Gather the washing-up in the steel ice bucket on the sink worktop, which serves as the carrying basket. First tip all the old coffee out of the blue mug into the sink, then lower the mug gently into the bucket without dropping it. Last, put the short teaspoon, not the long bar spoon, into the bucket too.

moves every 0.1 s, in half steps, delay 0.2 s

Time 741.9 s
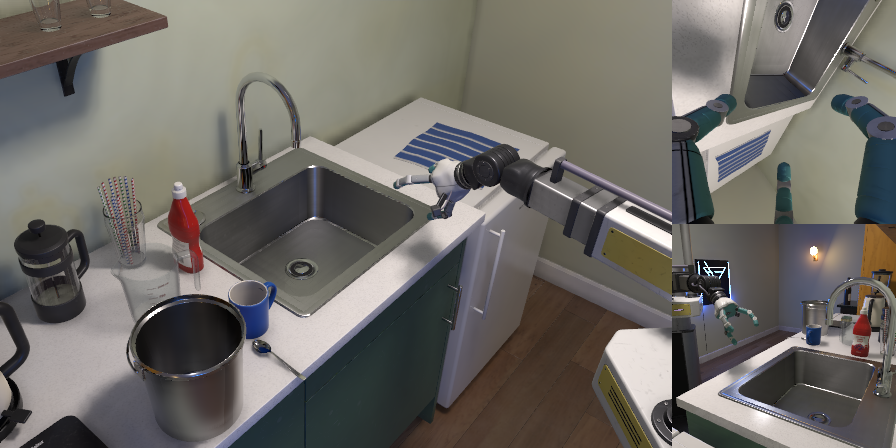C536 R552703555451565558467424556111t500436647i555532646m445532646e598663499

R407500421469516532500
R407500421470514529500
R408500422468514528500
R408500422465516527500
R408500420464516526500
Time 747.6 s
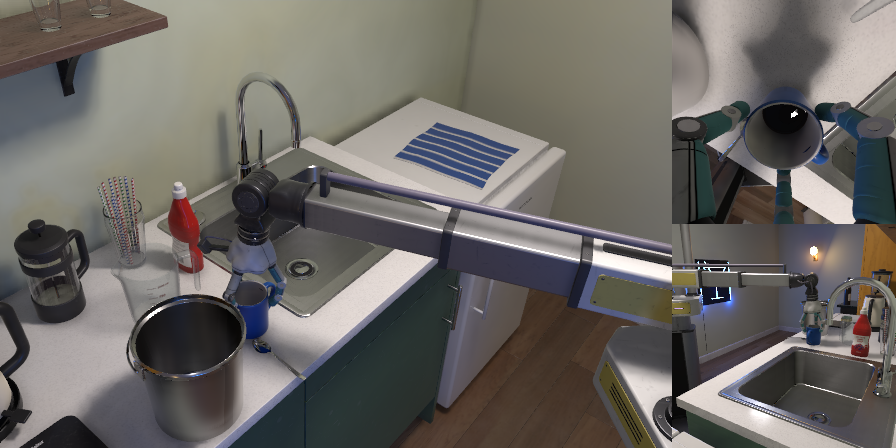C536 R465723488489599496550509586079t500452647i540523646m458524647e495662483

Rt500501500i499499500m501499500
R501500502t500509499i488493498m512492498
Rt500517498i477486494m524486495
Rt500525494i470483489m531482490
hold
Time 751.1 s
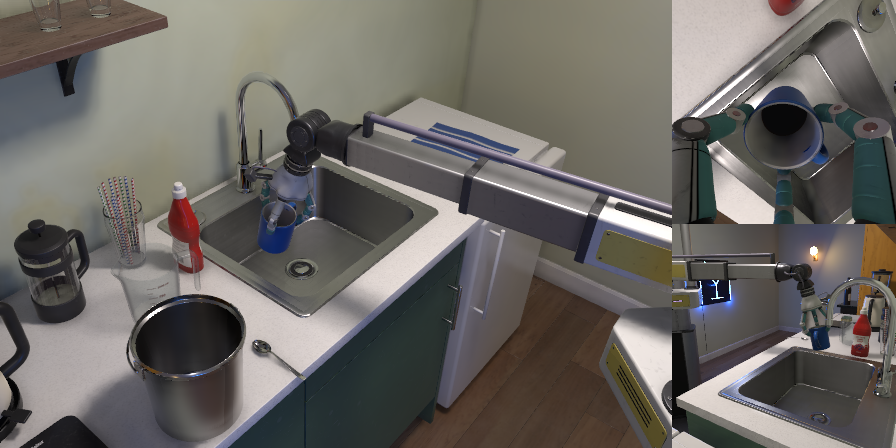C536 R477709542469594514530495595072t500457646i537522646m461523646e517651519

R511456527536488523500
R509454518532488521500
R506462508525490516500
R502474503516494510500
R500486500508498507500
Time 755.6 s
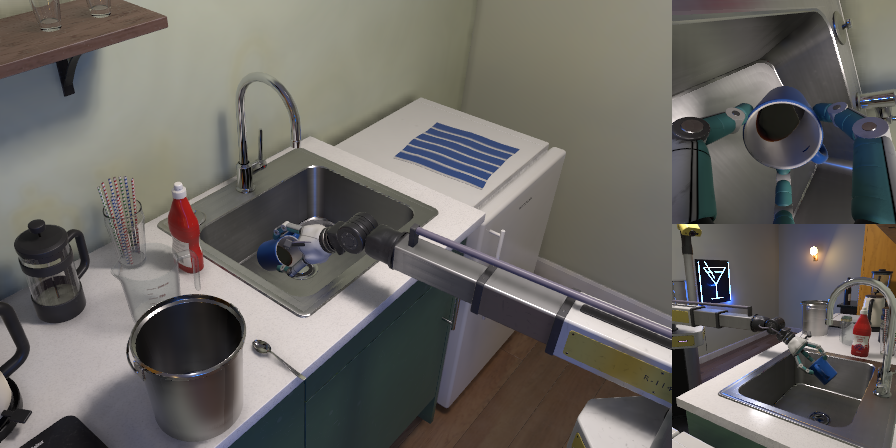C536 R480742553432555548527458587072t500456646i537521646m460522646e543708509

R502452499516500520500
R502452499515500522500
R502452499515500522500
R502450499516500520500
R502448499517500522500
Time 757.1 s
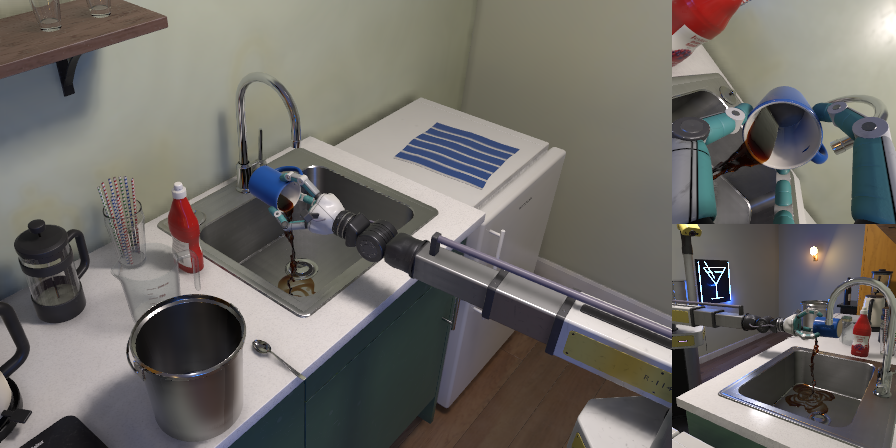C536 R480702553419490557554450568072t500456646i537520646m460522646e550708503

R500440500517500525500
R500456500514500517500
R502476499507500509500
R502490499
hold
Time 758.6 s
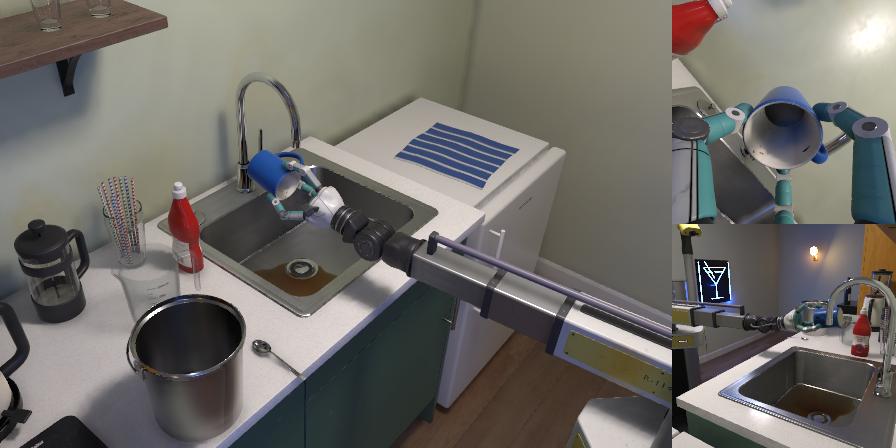C536 R480701553419488557555451567072t500456646i538520646m461522646e550708503

R500592503473500463500
R498590501473500463500t500525493m526482491
R500590500475500461500
R500586500475500461500
R498580501474500464500
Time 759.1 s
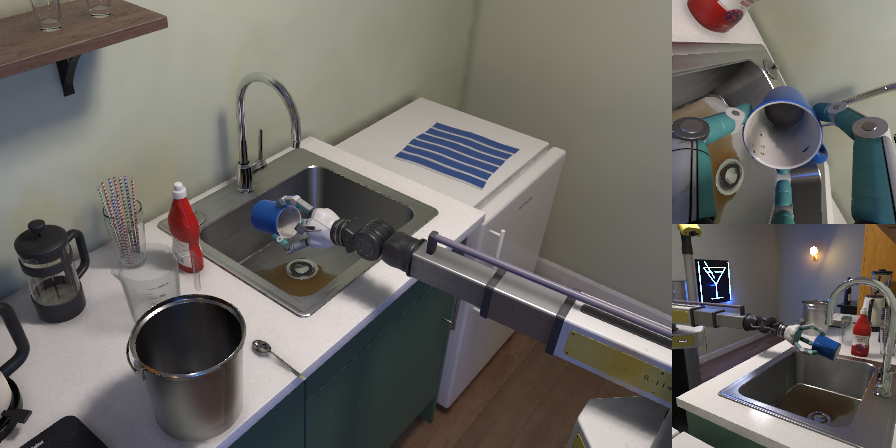C536 R480727553422531555537453580072t500455646i537520646m460521646e547708506

R498564501476500470500
R501544502483500478500
R503520500493500488500
R500504500
hold
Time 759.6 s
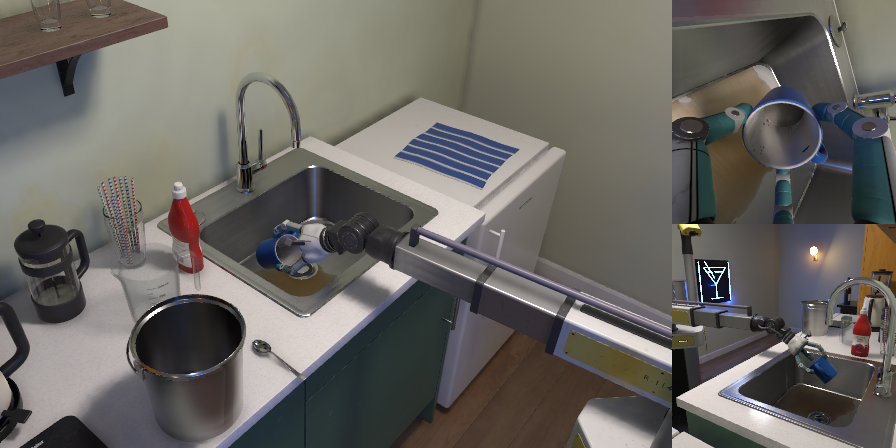C536 R480745553435561545525461589072t500455646i537520646m460521646e540707511

hold
hold
R502494499
R502488499e502490499
R502478499e500480500
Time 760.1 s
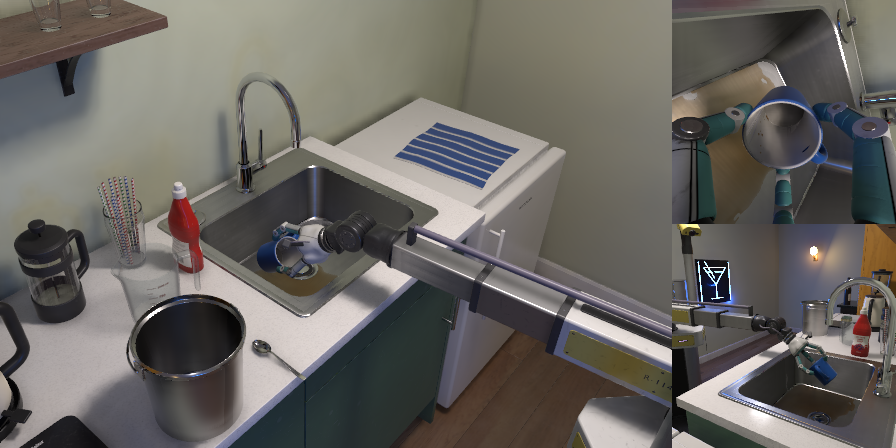C536 R480745553436562545524461589072t500455646i537520646m460521646e540707511

R500470500e500472500
R500464500i476479490e500464500
R500458500e502462499
R502450499e503458498
R502442499e505456496
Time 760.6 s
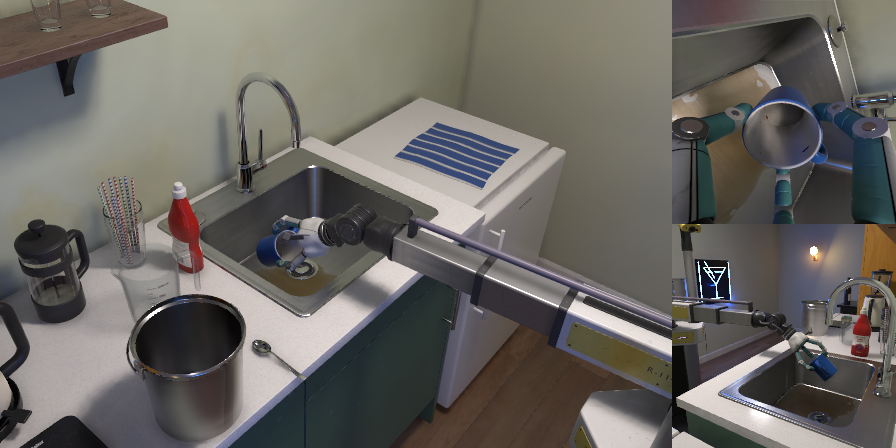C536 R480739553436562545524460589072t500455646i538520646m460521646e540699511

R502442499e505456496
R503446500e503456498
R501450502e500456500
R500448500e500456500
R500448500e502456499
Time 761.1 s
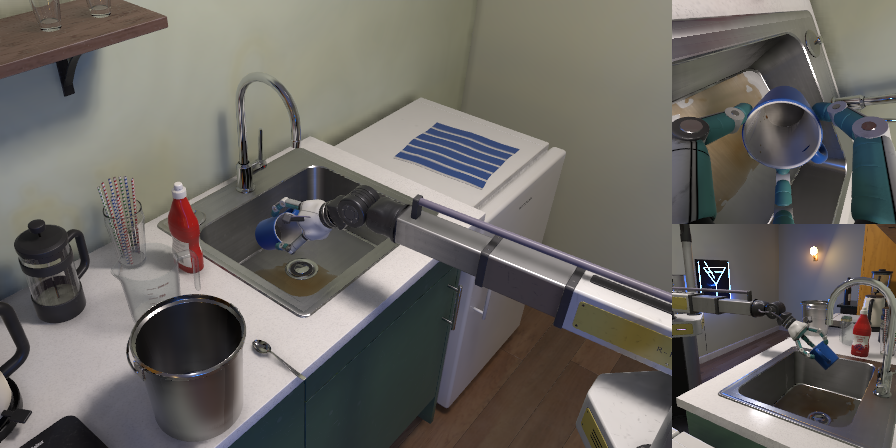C536 R480725553435560546525460588072t500455646i538520646m461521646e541687510

R502448499e502456499
R502450499e502456499
R502450499e502456499
R500448500e502456499
R500448500e502456499
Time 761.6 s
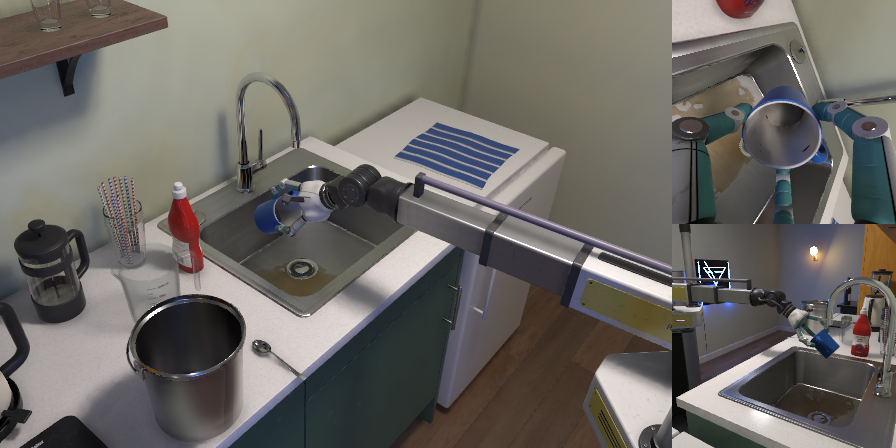C536 R480713553435560546525460588072t500455646i538520646m461521646e541674510

R502448499e502456499
R502448499e502456499
R502446499e502456499
R500448500e502456499
R500448500e500456500
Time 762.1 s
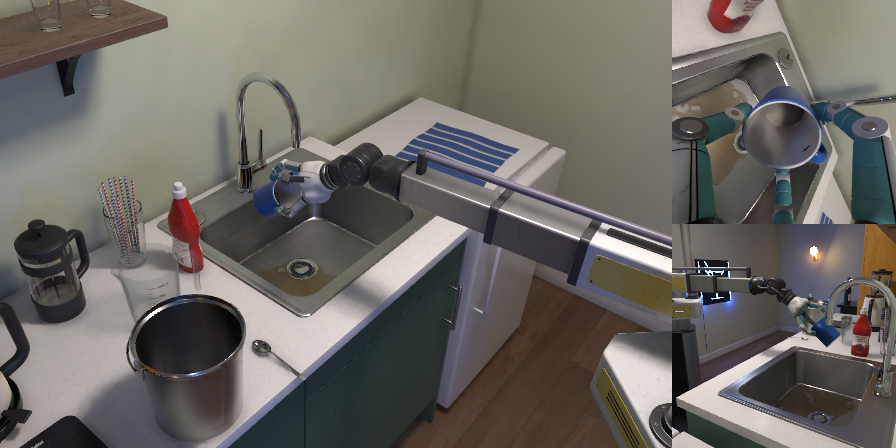C536 R480702553435560546525460588072t500455646i538520646m461521646e541664510

R500450500e500456500
R502448499e502456499
R502448499e502456499
R502448499e502456499
R502450499e502456499
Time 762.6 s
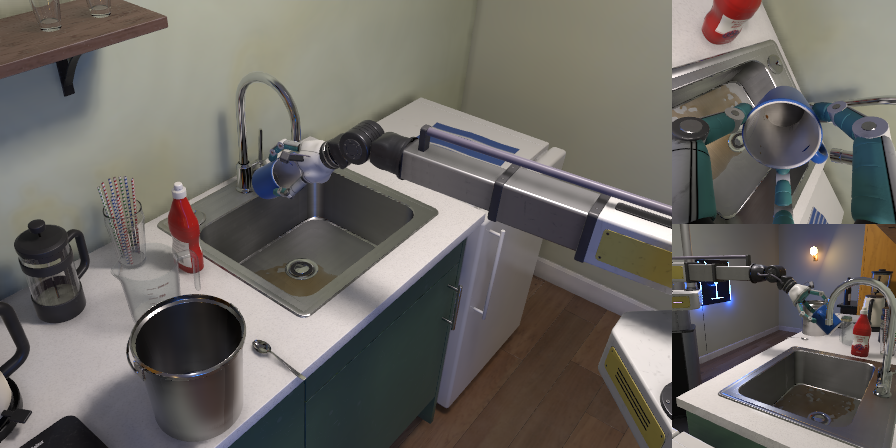C536 R480688553435560546525460588072t500455646i538520646m461521646e540649510

R503448500e502456499
R501448502e502456499
R500448500e502456499
R500448500e502456499
R502452499e500456500
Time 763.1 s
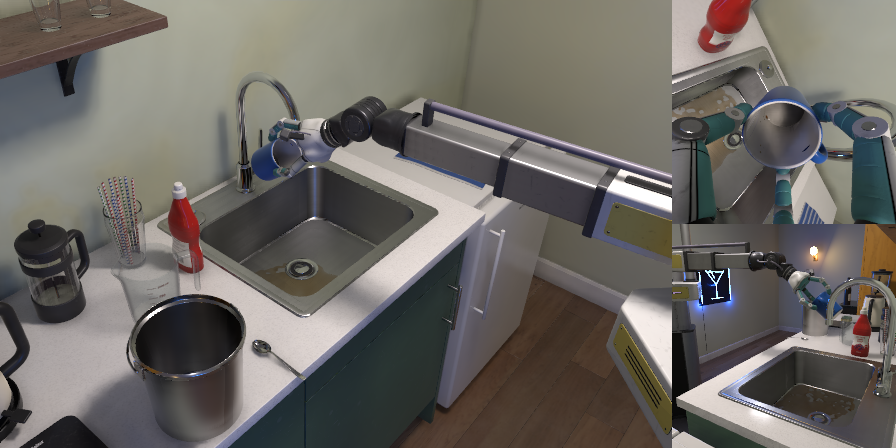C536 R480675553435560546525460588072t500455646i538520646m461521646e540637510

R502460499e497456502
R502470499e497466502
R500480500i476480491m525482492e500480500
R500490500e500490500
Re500496500
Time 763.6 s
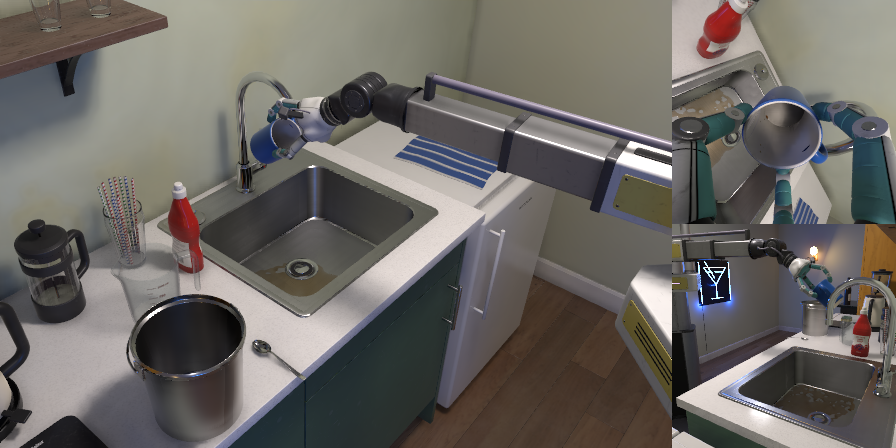C536 R480665553436562545524460589072t500455646i538520646m461521646e540627511

R502498499
hold
hold
hold
R498498484
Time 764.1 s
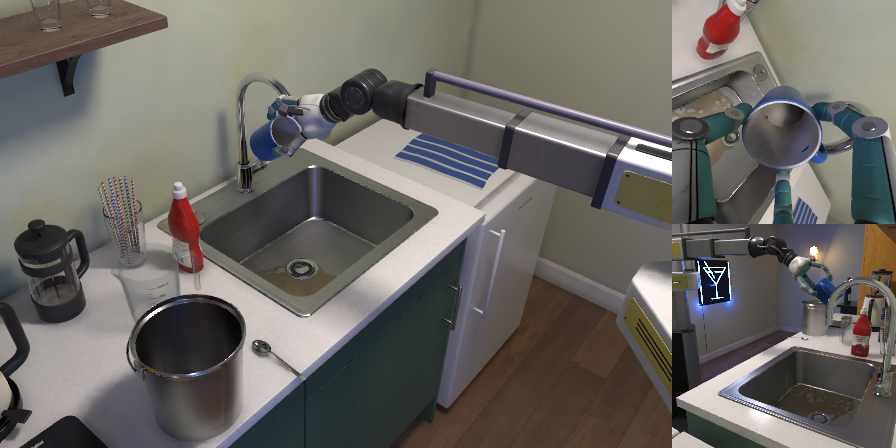C536 R480665553436562545524460589072t500455646i538520646m460521646e540627511

R494498464500496500500
R489498435500492500500
R485498410500490500500
R481498395500488500500
R480500391499486498500
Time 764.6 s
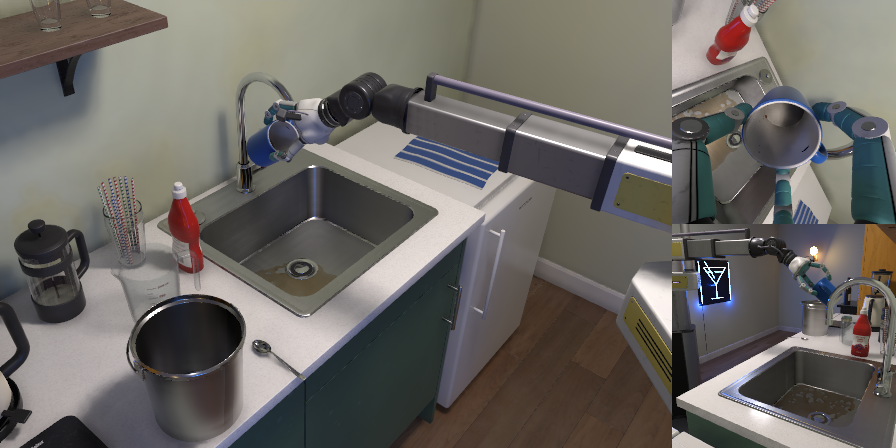C536 R478665542434562543521461589072t500455646i538520646m460521646e539627501

R480500391499486498500
R482498390500486500500
R482498390500486500500
R480500391500486500500
R480502391500486500500
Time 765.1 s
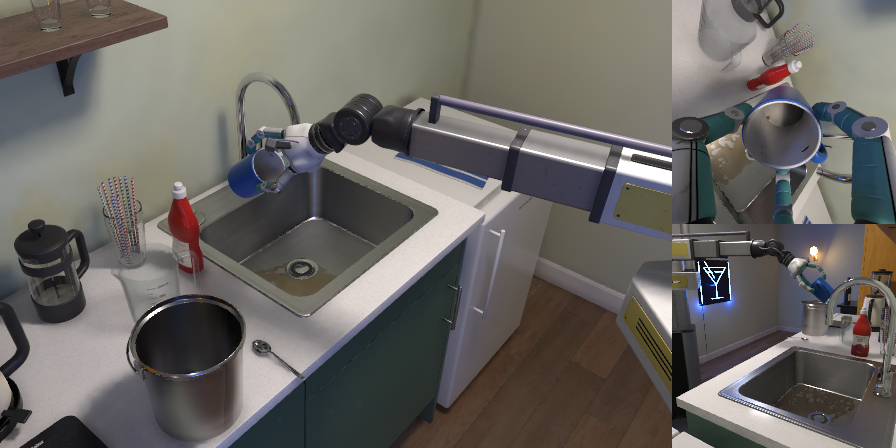C536 R472665512430563534509461592072t500455646i538520646m460521646e538627479

R480500391500484500500
R480500391498484501500
R480500391498484501500
R479500389500484500500
R479500389500484500500
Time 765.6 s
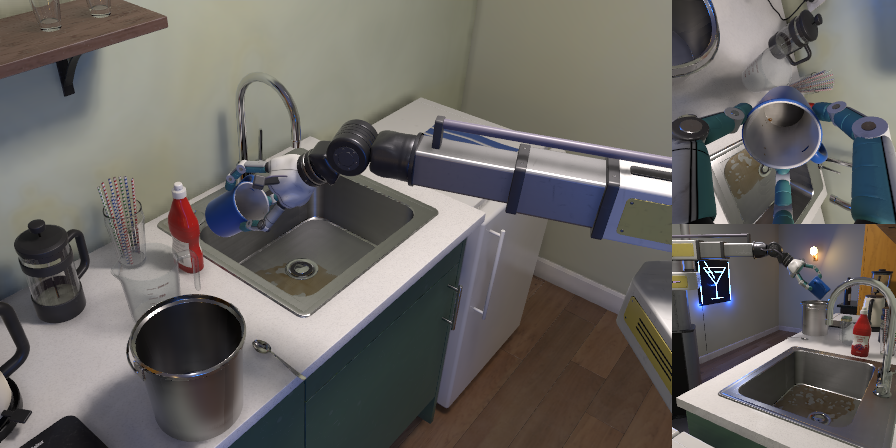C536 R467666482426563523496462592072t500455646i538520646m460521646e536627458

R480500391500486500500
R481500392500486500500
R481500395500484500500
R481500402500486500500
R486500427498490501500
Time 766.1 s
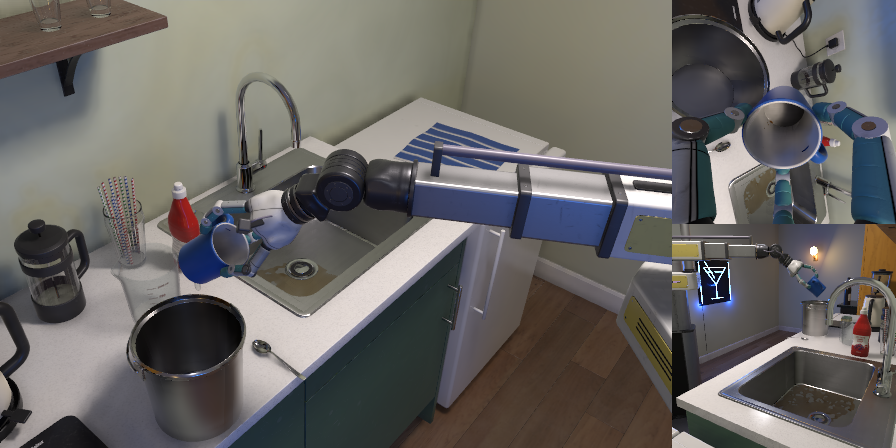C536 R461666452424564513483461591072t500455646i538520646m460521646e532627438

R491500453498492501500
R498498478
R501498494
hold
hold
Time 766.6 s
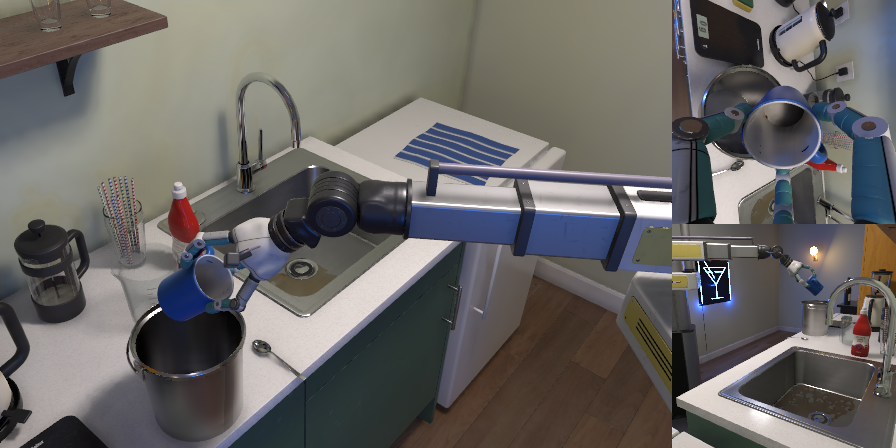C536 R458666437424564507476462589072t500455646i538520646m460521646e530627431

R500508503508492494500
R497520502517484486500
R493530501527474476500
R492536499532464470500
R490538500534458468500
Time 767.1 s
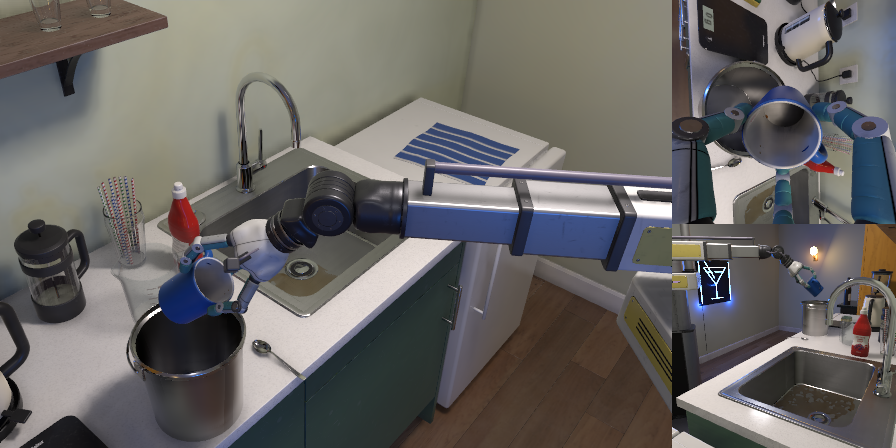C536 R458669437427568507469458585072t500455646i538520646m460521646e528627431

R490536503532456467500
R490534503530456466500
R490530500525454467500
R490528500524452469500
R490526503521450468500
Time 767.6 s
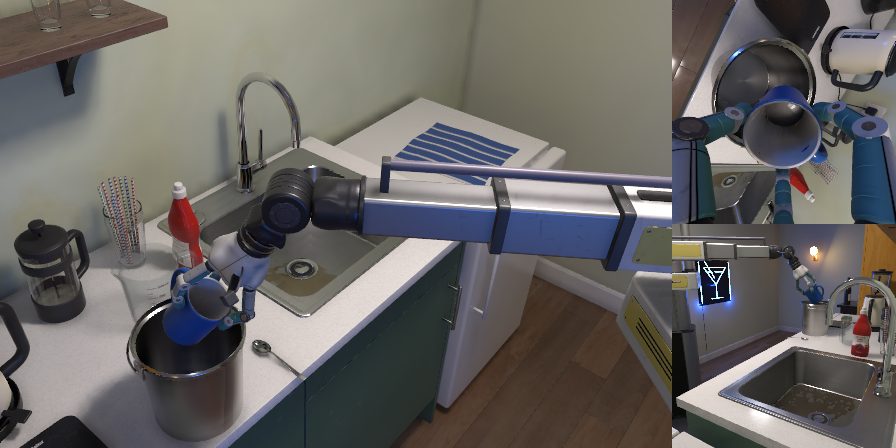C536 R456679437448585505428453551072t500455646i538519646m461521646e513626432

R487522503518450468500
R487518503515448468500
R487514503511446469500
R488512504509446470500
R488508504506446469500
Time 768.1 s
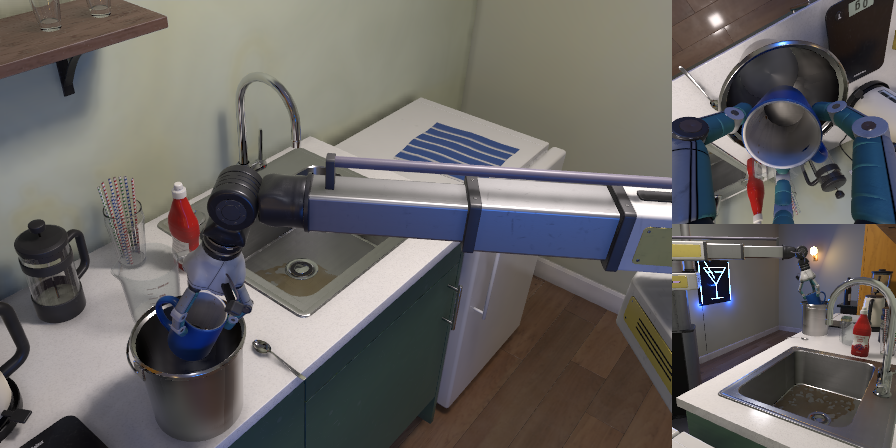C536 R453686438476597503403476497072t500455646i538519646m461521646e490626434

R487504503504446469500
R487502503500448472500i476481491m524481492
R487500503497452474500
R491498502497464480500
R494496502497476487500
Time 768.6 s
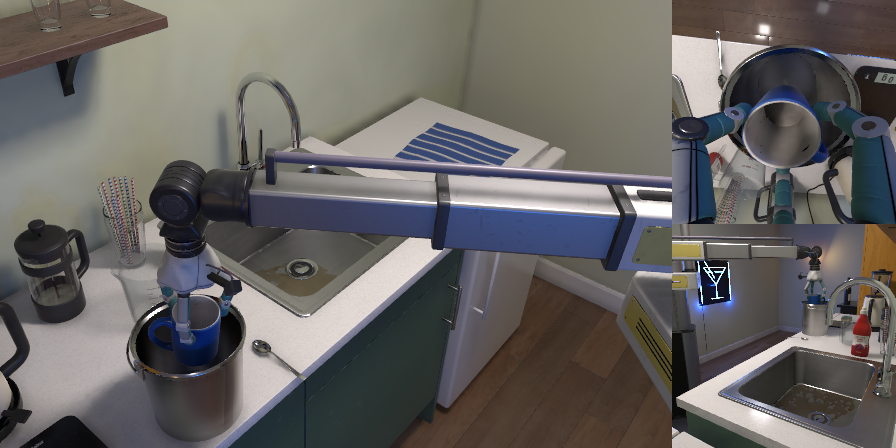C536 R450688439503600501414503449072t500455646i538519647m461521646e471627436

hold
R500498500499498498500
hold
R500498500500500500500
hold
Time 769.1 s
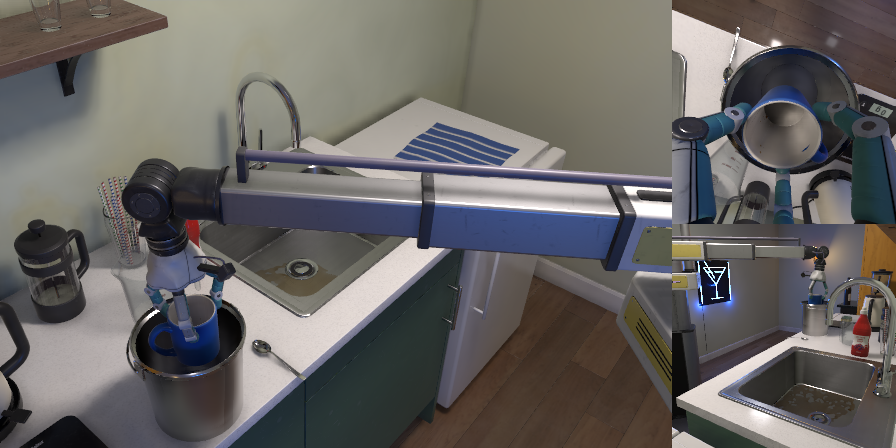C536 R449688439512599500423509436072t500455646i538519647m461521646e466627437

R502506499e499508498
R502518499e499522498
R500532500e500534500
R500546500e500540500
R501556502e503544500
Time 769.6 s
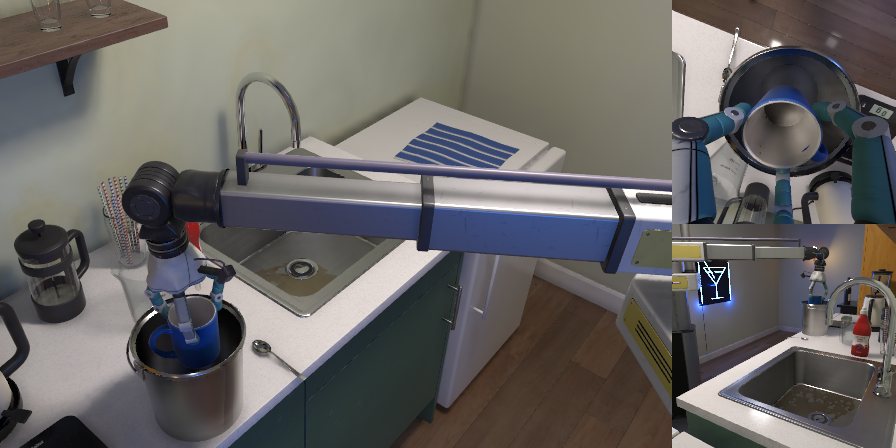C536 R449690439512599500423509436072t500455646i538519646m461521646e466628437

R501556502e503544500
R500552500e500544500
R500554500e499544498
R502554499e500544500
R502554499e500544500
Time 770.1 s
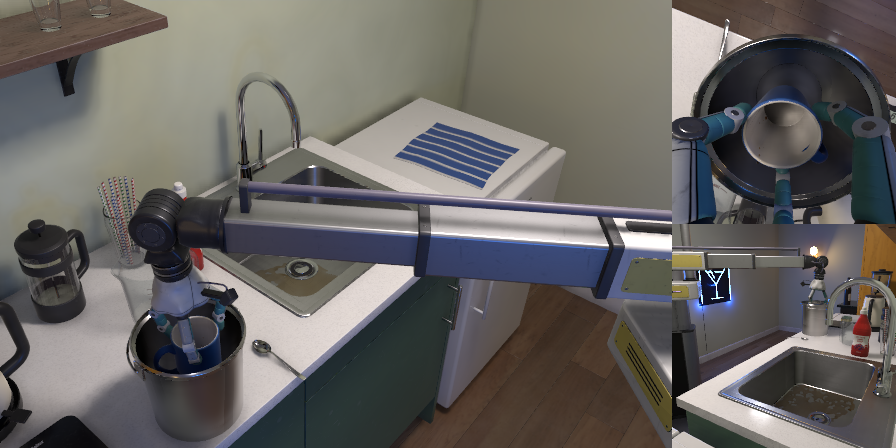C536 R449703439511599500423509436072t500455646i538519647m461521646e467643437

R500552500e500544500
R500554500e500544500
R501554502e500544500
R501548502e500544500
R500536500e497540500
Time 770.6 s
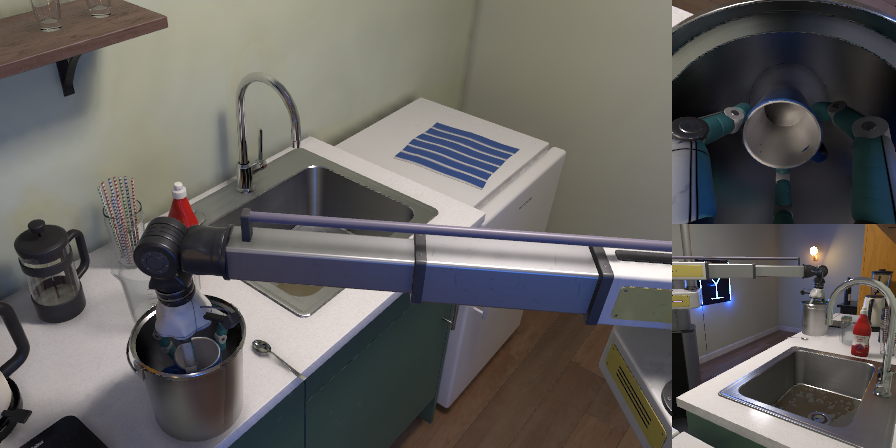C536 R449714439511599500423509436072t500455646i538519647m461521646e467653437

R500520500e497522500
hold
R502498499
Ri476482491m523481492
hold
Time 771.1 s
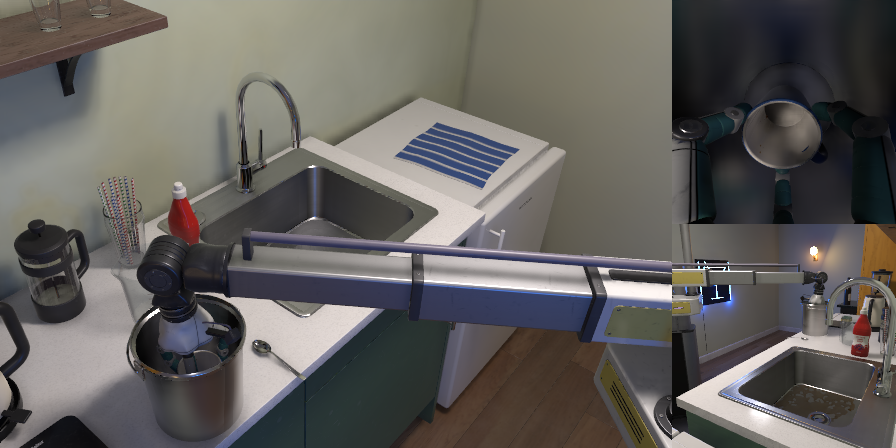C536 R449722439512599500423509436072t500455646i538519646m461521646e466661437

Rt500524494i478484493m522484494
R500500500t500511498i490492498m510492498
Rt500500501i500499500m501500500
Rt500499500i501500500m500501500
Ri501500500m500501500
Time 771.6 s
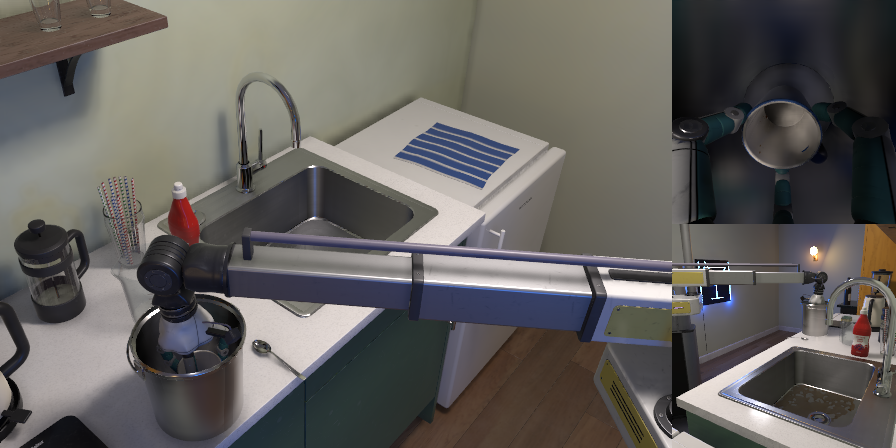C536 R449722439512599500423509436073t500454646i538520646m460520647e466661437

Rt500501500i501500500m500501500
Rt500499500i502501500m499501500
Rt500495500i505503500m496503500
Rt500493500i507505500m494504500
Rt500495500i505505500m496504500
